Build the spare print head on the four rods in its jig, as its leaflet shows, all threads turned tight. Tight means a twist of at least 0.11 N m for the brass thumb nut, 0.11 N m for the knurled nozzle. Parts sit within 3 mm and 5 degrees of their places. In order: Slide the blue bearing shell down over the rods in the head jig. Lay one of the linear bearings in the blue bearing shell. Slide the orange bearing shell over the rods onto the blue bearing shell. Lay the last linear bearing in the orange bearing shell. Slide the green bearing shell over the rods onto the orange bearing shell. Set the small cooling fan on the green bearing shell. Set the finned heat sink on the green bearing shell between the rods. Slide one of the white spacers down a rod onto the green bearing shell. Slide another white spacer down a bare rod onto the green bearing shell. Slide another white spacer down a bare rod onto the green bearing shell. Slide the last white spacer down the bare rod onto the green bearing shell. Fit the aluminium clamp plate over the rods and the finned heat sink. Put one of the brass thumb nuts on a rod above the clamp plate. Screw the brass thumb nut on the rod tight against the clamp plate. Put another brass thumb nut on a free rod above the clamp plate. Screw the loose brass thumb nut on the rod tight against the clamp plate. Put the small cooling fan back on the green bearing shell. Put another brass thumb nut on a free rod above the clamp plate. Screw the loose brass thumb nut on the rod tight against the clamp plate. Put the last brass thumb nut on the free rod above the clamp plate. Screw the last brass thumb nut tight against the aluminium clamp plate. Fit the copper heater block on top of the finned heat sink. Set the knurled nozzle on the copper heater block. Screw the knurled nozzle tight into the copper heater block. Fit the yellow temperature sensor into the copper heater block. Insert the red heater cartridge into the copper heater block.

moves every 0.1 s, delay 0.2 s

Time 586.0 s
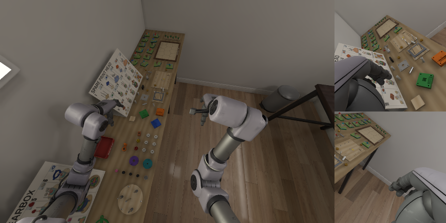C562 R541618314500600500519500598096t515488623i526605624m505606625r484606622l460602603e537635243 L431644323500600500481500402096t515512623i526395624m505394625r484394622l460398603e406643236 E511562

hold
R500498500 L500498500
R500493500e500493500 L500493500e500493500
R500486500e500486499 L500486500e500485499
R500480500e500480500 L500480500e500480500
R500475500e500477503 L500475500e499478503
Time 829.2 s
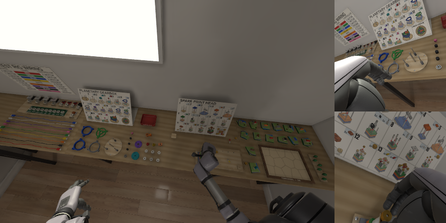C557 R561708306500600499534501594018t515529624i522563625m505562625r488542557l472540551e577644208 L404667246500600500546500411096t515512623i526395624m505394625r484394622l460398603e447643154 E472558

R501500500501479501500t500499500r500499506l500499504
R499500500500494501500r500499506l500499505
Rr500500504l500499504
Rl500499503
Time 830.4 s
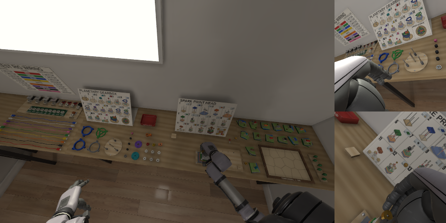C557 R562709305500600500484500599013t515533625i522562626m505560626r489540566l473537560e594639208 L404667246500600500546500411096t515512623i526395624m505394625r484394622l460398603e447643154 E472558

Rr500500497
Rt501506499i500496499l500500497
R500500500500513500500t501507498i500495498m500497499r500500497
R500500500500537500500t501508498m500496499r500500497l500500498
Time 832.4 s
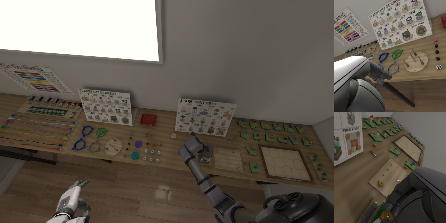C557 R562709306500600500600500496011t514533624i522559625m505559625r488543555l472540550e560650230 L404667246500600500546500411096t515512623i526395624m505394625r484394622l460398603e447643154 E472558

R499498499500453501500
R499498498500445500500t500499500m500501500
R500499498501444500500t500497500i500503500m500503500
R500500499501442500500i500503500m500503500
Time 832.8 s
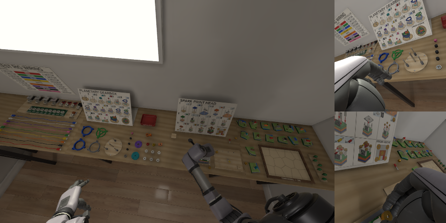C557 R561709306500600499588501547014t514532624i522561626m505560625r488543555l472540550e564649219 L404667246500600500546500411096t515512623i526395624m505394625r484394622l460398603e447643154 E472558

R501500499501442501500t500499500
R500501499500443501500i500502500m500501500r500499503l500499503
R501501499500447501500t501500500m500501500r500497506l501498505
R500501499501467501500m500501500r500497507l501498506
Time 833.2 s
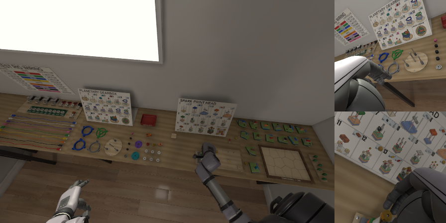C557 R561709306501600499523501597019t514529624i522564626m505563625r488543555l472540551e579644207 L404667246500600500546500411096t515512623i526395624m505394625r484394622l460398603e447643154 E472558

Rm500501500r500499506l500499505
R500501499500498501500t500499500r500500504l500500504
Rr500500503
hold
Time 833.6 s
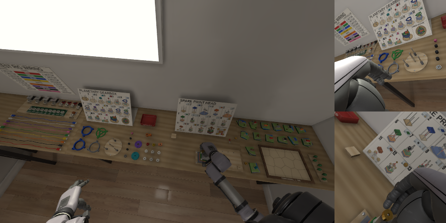C557 R561709305501600500484500599020t515529624i522565626m505564625r489540563l473538557e594639208 L404667246500600500546500411096t515512623i526395624m505394625r484394622l460398603e447643154 E472558

Rt500502500i500497499m500499500
Rt500505500i499494499m500496500
hold
Rt500504500i500501500m500496500
Rt500499500m500496500
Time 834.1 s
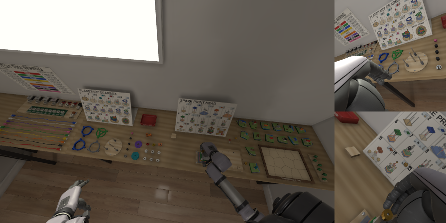C557 R562709305500600500484500599017t515531624i522563625m505563625r489540566l473538559e594639208 L404667246500600500546500411096t515512623i526395624m505394625r484394622l460398603e447643154 E472558

Rm500496500
Rt500503499i500499500m500500499
Rt501508498i500497499m500498498r500501499l500500499
R500500500500504500500m500498499r500500497l500500497
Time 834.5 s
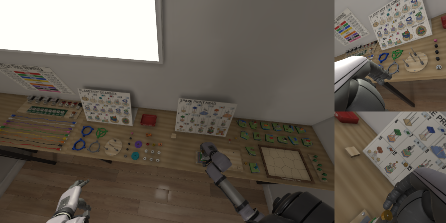C557 R562709305500600500484500599015t515531624i522563625m505559625r489540566l473538559e594639208 L404667246500600500546500411096t515512623i526395624m505394625r484394622l460398603e447643154 E472558

R499499501500525500500t501505499
R498499502500547500500t500506499i500497500m500496499r500500497l500500498
R498499501500558500500t500507498i500496499r500500497l500500498
R499499502500561499500t501508498m500495498r500500497l500500498
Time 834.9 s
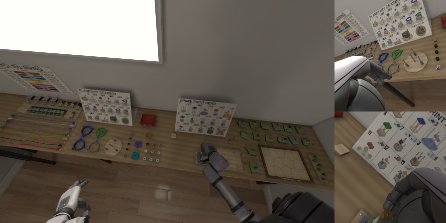C557 R562709305500600499508501600012t515534624i522562625m505560625r489540563l473538557e590640207 L404667246500600500546500411096t515512623i526395624m505394625r484394622l460398603e447643154 E472558

R500499502500560499500t502510497i500496499m500494497r500500497l500500498
R500499502500560499500t503511497i500496499r500501497l500501498
R500499502500560499500i500495499l500501498
R500500502500556499500t503512496i500494498m500495498r500501498l500501498
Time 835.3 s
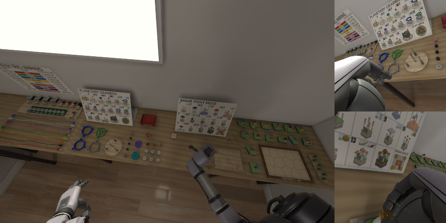C557 R562709306499600500582501557010t514535624i522561625m505558624r489540559l473538554e569647213 L404667246500600500546500411096t515512623i526395624m505394625r484394622l460398603e447643154 E472558

R501500502500537499500r500501498l500501498
R501499501499514499500
R501500499
Rr500501500l500501499
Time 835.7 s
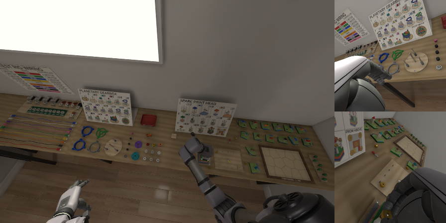C557 R562709306499600501600501496009t514535624i522561625m505558624r488542556l472539551e560650229 L404667246500600500546500411096t515512623i526395624m505394625r484394622l460398603e447643154 E472558

hold
hold
R500500500500494500500t502509498i500496499m500496499
R500500501500486500500t501503500i500499500m500499500
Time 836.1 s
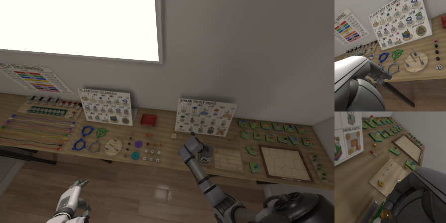C557 R562709306500600500600500495009t514535624i522561625m505558624r488543556l472540550e560650230 L404667246500600500546500411096t515512623i526395624m505394625r484394622l460398603e447643154 E472558

R500499499500469500500t500499500i500501500m500501500
R500498499500453500500
R499498498500445500500t499499499m500501499
R499499499500443500500i500501500m500501500
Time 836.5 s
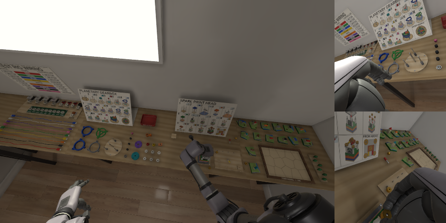C557 R562709306500600499596500528012t515533624i522562625m505559625r488543556l472540550e561650224 L404667246500600500546500411096t515512623i526395624m505394625r484394622l460398603e447643154 E472558

R500499499501442501500t500498500i500503500m500503500
R500499499501444501500i500502500m500503500
R500501499500444501500i500499500
R500502499500446501500t500498500i500499500m500502500r500498504l500498504
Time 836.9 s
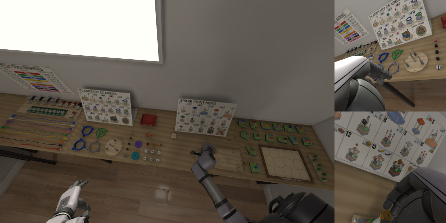C557 R561708306501600499544501590016t515532624i522564625m505562625r488543556l472540550e574645209 L404667246500600500546500411096t515512623i526395624m505394625r484394622l460398603e447643154 E472558

R501501499501466501500i500501500r500499505l501498505
Rr500498506l501498505
R499500499500498501500m500501500r500499505l500499505
Rr500499504
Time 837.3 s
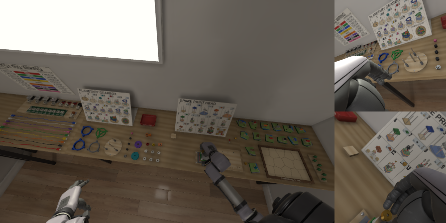C557 R561709305501600500485500599020t515529624i522564625m505564625r488541560l473538555e593640208 L404667246500600500546500411096t515512623i526395624m505394625r484394622l460398603e447643154 E472558

Rr500500503
Rt500501500l500500501
Rt500504500i500496500m500496500l500500501
hold
Rt500504500i500496500
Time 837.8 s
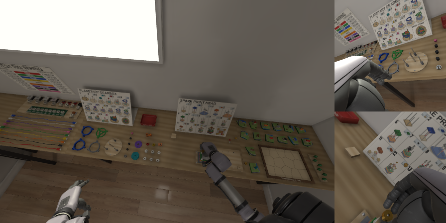C557 R561709305501600500484500599020t515529624i522565625m505565625r489540566l473538559e594639208 L404667246500600500546500411096t515512623i526395624m505394625r484394622l460398603e447643154 E472558

Rt500503500i500496500m500496500
Rt500503500i500501500m500501500
Rt501503499i500499499m500499499
Rt501508497i500496498m500497498r500500497l500500498
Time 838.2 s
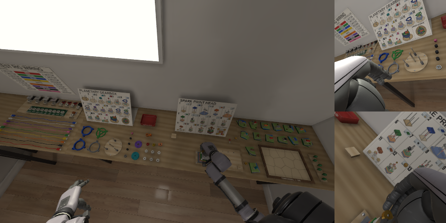C557 R561709305501600500484500599013t515534624i522562625m505561625r489540566l473538559e594639208 L404667246500600500546500411096t515512623i526395624m505394625r484394622l460398603e447643154 E472558

R500501500500504500500t502512496i499493498m500494498
R500500501500525500500r500500497l500500497
R499499502500547500500t501510497r500500497
R498500501500558500500l500500498
R500499502500560500500r500500497l500500498
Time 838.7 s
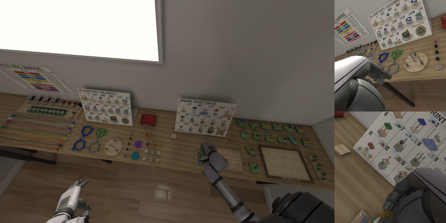C557 R562709305500600499508501600010t515535624i522560625m505560625r489540562l473538557e590641207 L404667246500600500546500411096t515512623i526395624m505394625r484394622l460398603e447643154 E472558

R500499502500561499500m500495498r500501497l500500498
R500499501500560499500
R501500501500561499500r500501498l500501498
R502501502499558499500
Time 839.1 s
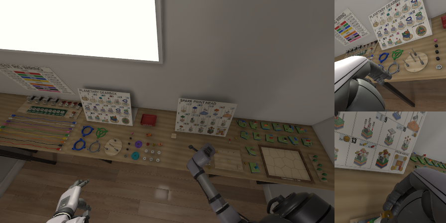C557 R561709306499600499575501566010t515535624i522560625m505560625r489541559l473538554e569647213 L404667246500600500546500411096t515512623i526395624m505394625r484394622l460398603e447643154 E472558

R501500502499535499500r500501498l500501498
R501500500499514499500
hold
Rr500501500l500501499
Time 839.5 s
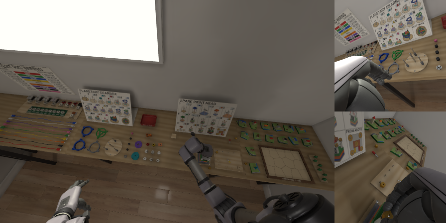C557 R562709306499600500600501496010t514535624i522560625m505560625r488542556l473539552e560650229 L404667246500600500546500411096t515512623i526395624m505394625r484394622l460398603e447643154 E472558

R500500500500499500500t501508497i500497499m500496498
R500500500500494500500t500503500i500499500m500499500
R500500500500486500500t500499500i500501500m500501500r500499500l500499501
R500499499500469500500
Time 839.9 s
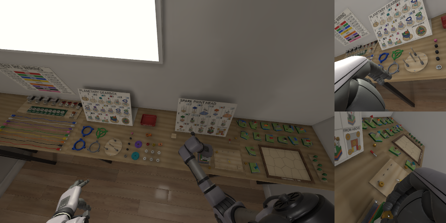C557 R562709306500600500600500496010t514535624i522560625m505560624r488543556l472540551e560650230 L404667246500600500546500411096t515512623i526395624m505394625r484394622l460398603e447643154 E472558

R500499499500453500500i500501500m500501500
R500499498500445500500t500499500i500502500m500501500
R500499499500442500500t500498500i500503500m500503500
R500499499501442501500m500502500
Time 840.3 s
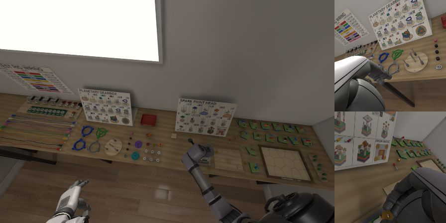C557 R561709306500600499589501546014t515533624i522561625m505562625r488542556l473539552e563649220 L404667246500600500546500411096t515512623i526395624m505394625r484394622l460398603e447643154 E472558

R500499499501444501500i500501500
R500500498501443501500t500498500r500499504l500499503
R500501499501446501500i500501500m500501500r500499505l500499505
R501501500501467501500r500499505l500499505
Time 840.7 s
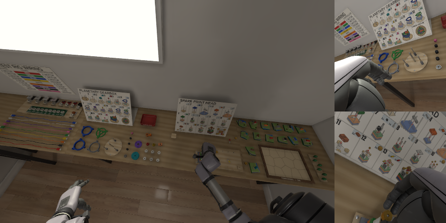C557 R561709306501600499524501597018t515531624i522564625m505564625r488542556l473539552e579644207 L404667246500600500546500411096t515512623i526395624m505394625r484394622l460398603e447643154 E472558

R500500500500487501500r500499505l500500504
Rr500499505
R500500500
Rl500500501
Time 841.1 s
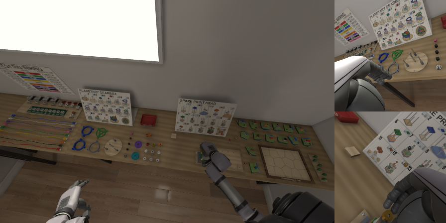C557 R561709305501600500484500599020t514529624i522565625m505565625r489540563l473538558e594639208 L404667246500600500546500411096t515512623i526395624m505394625r484394622l460398603e447643154 E472558

hold
Rt500503500i500498500m500498500
Rt500504500i500497500m500496500
hold
Rt500504500i500497500m500496500
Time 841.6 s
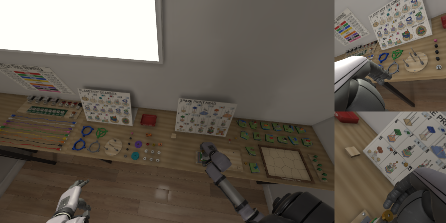C557 R561709305500600500484500599018t515531624i522564625m505564625r489540566l473538559e594639208 L404667246500600500546500411096t515512623i526395624m505394625r484394622l460398603e447643154 E472558

Ri500497500m500501500
Rt500499500i500497500m500501500
Rt501501500i500501500m500499500
Rt501506498i500499499m500496499r500500499l500500499
Rt501511497i500497499m500494498r500500497l500500497
hold
R500500500500513500500i500496499r500500497l500500498
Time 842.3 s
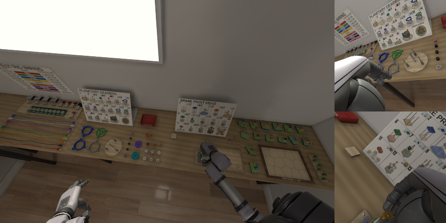C557 R562709305500600500484500599013t515533624i522561625m505561625r489540566l473538559e594639208 L404667246500600500546500411096t515512623i526395624m505394625r484394622l460398603e447643154 E472558

R499499501500537500500t501508498r500500497l500500498
R498499501500553500500l500500498
R499500502500559499500t501509497r500500497l500500498
R500499502500560499500t501510497i500496499m500495498l500501498
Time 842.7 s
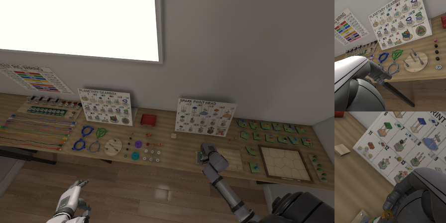C557 R562709305500600499499501600011t515535624i522560625m505560625r489540562l473538556e587641207 L404667246500600500546500411096t515512623i526395624m505394625r484394622l460398603e447643154 E472558

R500499502500561499500t502512496i500495498r500501497l500501498
R501500501500561499500m500494497l500501498
R501501501500560499500l500501498
R501500501499547499500i500496499r500501499
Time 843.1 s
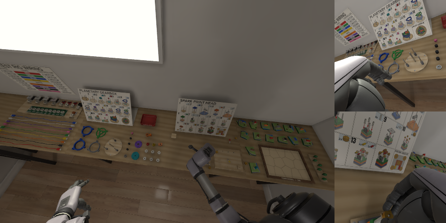C557 R561709306499600500583501556010t514535624i522560625m505561625r489540558l473539553e567648215 L404667246500600500546500411096t515512623i526395624m505394625r484394622l460398603e447643154 E472558

R501500501499524499500
hold
Rr500501499l500501499
Rt501509497i500497499m500495498
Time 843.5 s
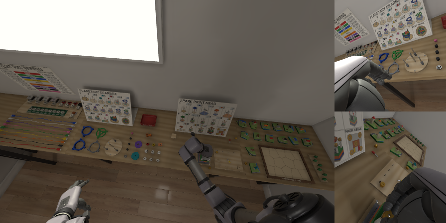C557 R562709306499600501600501496009t515535624i522559624m505561625r488542557l472539551e560650229 L404667246500600500546500411096t515512623i526395624m505394625r484394622l460398603e447643154 E472558

R501500500499497500500t500505499i500498500m500497500
R501500499499492500500t500501500i500500501m500499500r500499501l500499501
R500499499500478500500t500499500i500501500m500501500
R499499499500460500500
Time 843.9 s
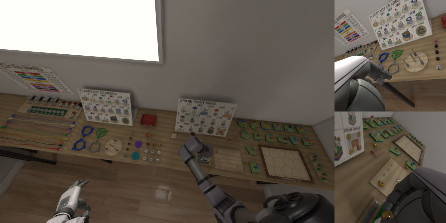C557 R562709306500600500600500497010t515535624i522559625m505561625r488543556l472540550e560650230 L404667246500600500546500411096t515512623i526395624m505394625r484394622l460398603e447643154 E472558

R500499498500448500500t500500499i500501499m500501499
R500499498501444500500i500502500m500501500
R500499499501442501500t500498500i500503500m500502500
R500499499500442501500t500498500i500502500
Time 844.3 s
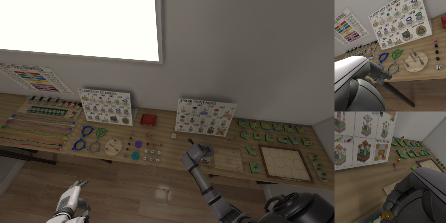C557 R561709306500600499589501546014t515533624i522561625m505562625r488541557l472539551e564648218 L404667246500600500546500411096t515512623i526395624m505394625r484394622l460398603e447643154 E472558

R501499500501443501500i500500499
R501501499501443501500t500498500i500501500m500501500r500499504l500499504
R501501499501455501500r500499505l500498505
R500500500501478501500t500498500r500499506l500498505
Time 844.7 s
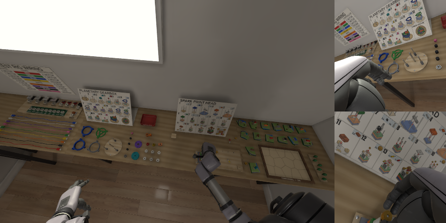C557 R561709306501600499525501597017t515531624i522563624m505564625r488541557l472539551e582643207 L404667246500600500546500411096t515512623i526395624m505394625r484394622l460398603e447643154 E472558

Ri500501501r500500505l500500504
Rr500500504l500500503
Rm500501500
Rt500502501i500497500m500497501
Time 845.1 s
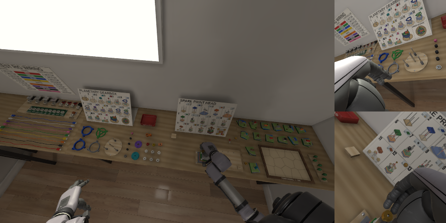C557 R561709305501600500484500599021t515529624i522565625m505564625r489540564l473537558e594639208 L404667246500600500546500411096t515512623i526395624m505394625r484394622l460398603e447643154 E472558

Rt500503501i499494500m500496501
Rt500504500m500495500
Rt500506500i499494500m500494500
Rt500505500i500499500m500494500
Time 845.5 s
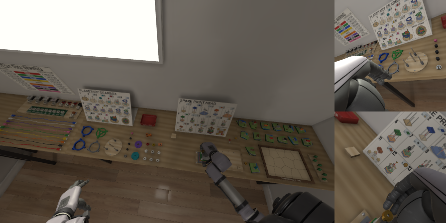C557 R562709305500600500484500599017t515530625i522562626m505562626r489540566l473537559e594639208 L404667246500600500546500411096t515512623i526395624m505394625r484394622l460398603e447643154 E472558

Rt500502499i500497499m500498499
Rt501507497i500495498m500497497r500500499l500500499
Rt501510497i499494498m500495497r500500497l500500497
R500500500499513500500
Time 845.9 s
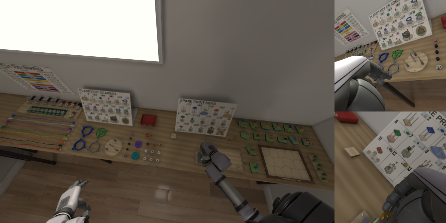C557 R562709306500600500484500599012t515533625i522560626m505559627r489540566l473537559e594639208 L404667246500600500546500411096t515512623i526395624m505394625r484394622l460398603e447643154 E472558

R500499500499537500500r500500497l500500498
R498499501500554500500t502509497i500494498r500500497l500500498
R498500501501559499500t502511497i499493498m500495498l500500498
R500499501500560499500t502512496m500494497r500500497l500500498
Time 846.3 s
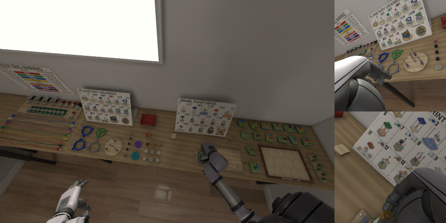C557 R562709305500600499509501600010t514534624i521559626m505559625r489540563l473537556e587641207 L404667246500600500546500411096t515512623i526395624m505394625r484394622l460398603e447643154 E472558

R500499501500561499500t502513496i499492497l500501498
R501499502500561499500r500501497l500501498
R500500502500560499500l500501498
R501500502499547499500
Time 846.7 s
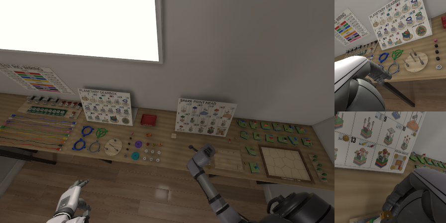C557 R561709306499600500583501556010t514534624i521559626m505558625r489540559l473538554e567648215 L404667246500600500546500411096t515512623i526395624m505394625r484394622l460398603e447643154 E472558

R500500501499523499500m500495498r500501499l500501499
hold
Rt503511497i499494498m500496498r500501499l500501499
Rt503508497i500495498m500497498r500501499l500501499
